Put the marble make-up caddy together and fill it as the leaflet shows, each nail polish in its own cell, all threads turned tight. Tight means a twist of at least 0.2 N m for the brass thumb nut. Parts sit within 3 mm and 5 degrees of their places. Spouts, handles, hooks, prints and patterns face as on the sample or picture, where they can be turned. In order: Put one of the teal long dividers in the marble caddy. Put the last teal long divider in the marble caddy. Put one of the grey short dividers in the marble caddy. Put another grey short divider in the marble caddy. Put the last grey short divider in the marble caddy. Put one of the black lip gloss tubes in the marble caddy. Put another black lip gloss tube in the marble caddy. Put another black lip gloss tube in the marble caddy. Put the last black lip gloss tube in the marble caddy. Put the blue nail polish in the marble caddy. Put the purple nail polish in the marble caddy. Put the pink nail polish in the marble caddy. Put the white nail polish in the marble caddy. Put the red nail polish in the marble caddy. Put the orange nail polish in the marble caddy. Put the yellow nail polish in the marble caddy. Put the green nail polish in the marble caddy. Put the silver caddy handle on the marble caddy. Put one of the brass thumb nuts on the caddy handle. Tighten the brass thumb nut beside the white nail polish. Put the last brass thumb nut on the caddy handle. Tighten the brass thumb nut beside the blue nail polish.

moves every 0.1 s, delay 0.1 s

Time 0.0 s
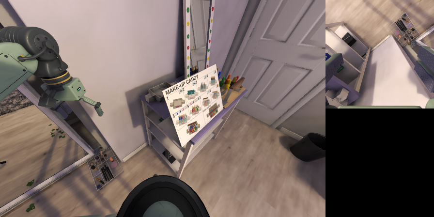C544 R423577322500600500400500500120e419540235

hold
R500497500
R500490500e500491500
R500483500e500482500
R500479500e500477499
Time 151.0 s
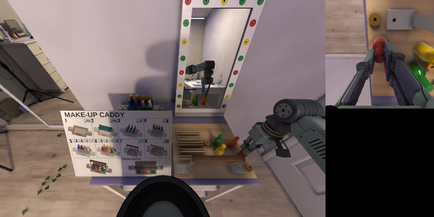C544 R596615307500600501400500500016e585564217

R498477501
R495464503e498480505
R487456507e498474510
R475457514e499474516
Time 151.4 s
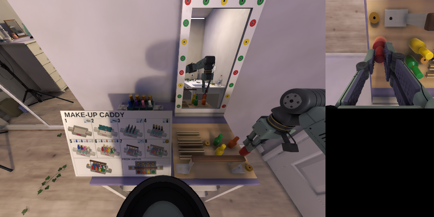C544 R595605307500600501400500500016e584560218

R463466521e501478522
R454480526e502481526
R450491528e502483530
R449497529e502486533
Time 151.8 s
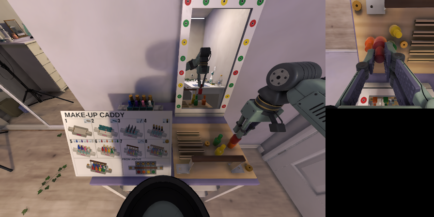C544 R579593316501600501400501500016e584551226

R448499530e502488537
R448499529e500488539
R449499529e498487541
R447500529e497490545
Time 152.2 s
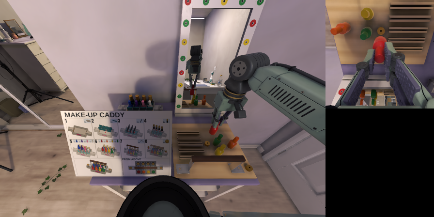C544 R558592328501600500400501500016e585545240

R448500529e499502551
R449500529e496504553
R448499530e490497553
R448499529500500500500e487499554
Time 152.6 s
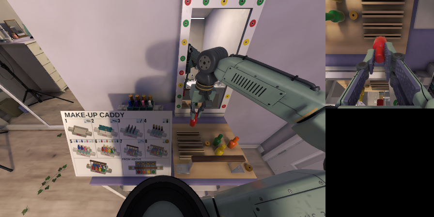C544 R536592340500600500400500500016e583543260

R447499527e485505556
R446500527e480503554
R448500525e475495547
R446499524
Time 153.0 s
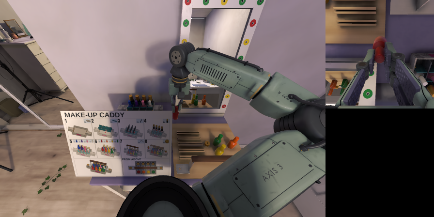C544 R514592351501600500400501500016e576543283

R446499523e471506548
R444499523e467509549
R444500522e463503544
R445499520e460496537
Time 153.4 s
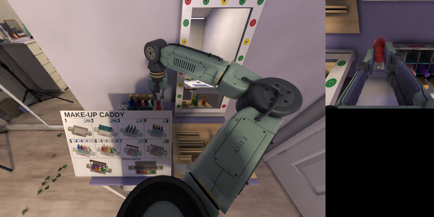C544 R492591360501600500400501500016e564544303

R444499519e457495534
R444499519e456497531
R442499519e452498530
R443499518e451500526
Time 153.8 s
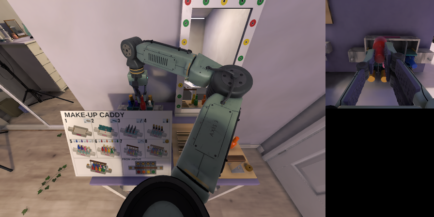C544 R468591368501600500400501500016e546542317

R448504517e454503522
R454511516e459507519
R468516511e473509513
R483518506e487509508
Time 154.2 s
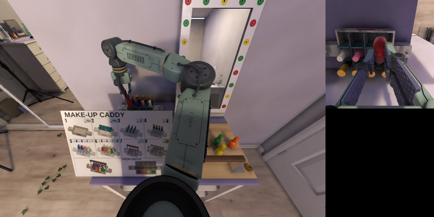C544 R448594374501600500400501500016e526543327

R496514502e499506503
R501507501
hold
hold
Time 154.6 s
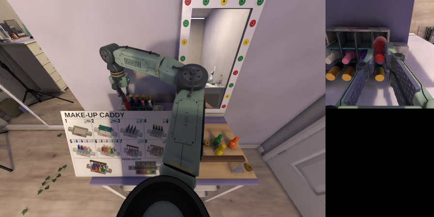C544 R445599375500600500400501500016e523546329

hold
R500505500500500499500
R500512500500500498500
R499521500
R500527500
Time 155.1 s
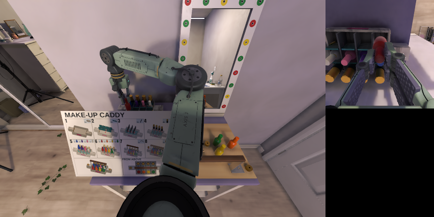C544 R445602375502600500400502500016e523547330

R500527500e502511503
R500524500e502509502
R500517500e502506501
R500511500
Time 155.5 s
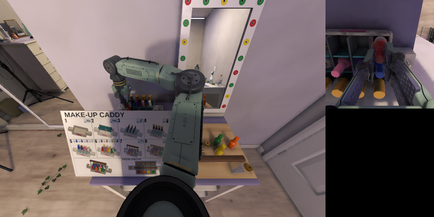C544 R445612375502600500400502500016e523551331

hold
R501502500
hold
R500500500
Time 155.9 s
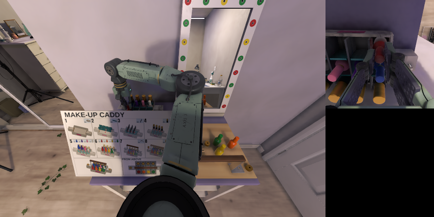C544 R445614375502600501400502500016e523553331

R500500500500500500510
hold
hold
hold
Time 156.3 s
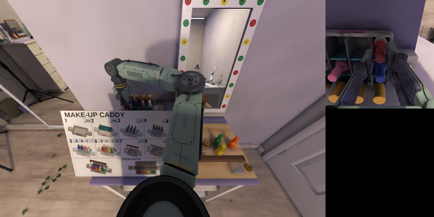C544 R445614375502600501400502500026e524553331

R500499500
R500494500
R500486500
R503472499
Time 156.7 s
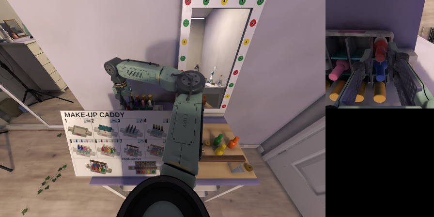C544 R446613375502600500400502500026e524552331

R508462497e505481492
R524465492e519480487
R539476487e535485482
R552490484e547493478
